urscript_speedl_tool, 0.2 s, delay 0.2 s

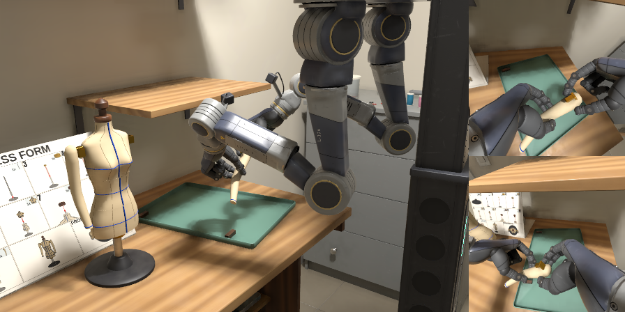R 25 356 1165, -29 75 -59, -77 19 61, 24, tips 15 26 125, 23 65 125, 6 66 126, -10 40 66, -22 39 60. L -4 394 1117, 63 72 30, 68 -34 -65, 20, tips 15 -28 124, 24 -64 126, 7 -63 125, -10 -43 56, -22 -42 51. Base. Camera 560, -1 30 95, 100 3 0

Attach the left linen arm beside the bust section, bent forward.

speedl(in_tool([0.000, 0.000, 0.000, 0.00, 0.00, 0.00]), a=5) # right
rq_move(234) # right
set_thumb([0.005, 0.055, -0.007]) # right
set_index([0.001, 0.008, -0.003]) # right
set_middle([0.000, -0.031, -0.002]) # right
set_ring([0.000, -0.001, -0.012]) # right
set_little([0.004, 0.005, -0.011]) # right
speedl(in_tool([0.000, 0.000, 0.000, 0.00, 0.00, 0.00]), a=5) # left
rq_move(241) # left
set_thumb([0.000, 0.000, 0.000]) # left
set_index([0.000, 0.000, 0.000]) # left
set_middle([0.000, 0.000, 0.000]) # left
set_ring([0.000, 0.000, 0.000]) # left
set_little([0.000, 0.000, 0.000]) # left
set_base([0.000, 0.000, 0.00])
